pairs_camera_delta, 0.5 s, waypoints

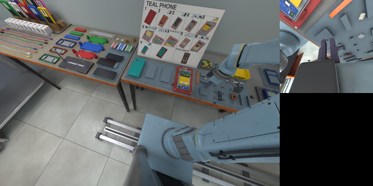R 371 -43 509, 1 46 89, 70 -63 32, 8. Base. Camera 1310, 0 -46 -89

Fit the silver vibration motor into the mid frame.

position x=-90 y=-15 z=+11 rotation rx=+0.2 ry=+18.4 rz=+36.1 grip=-8 | base forward=+0 left=+0 turn_left=+0.0
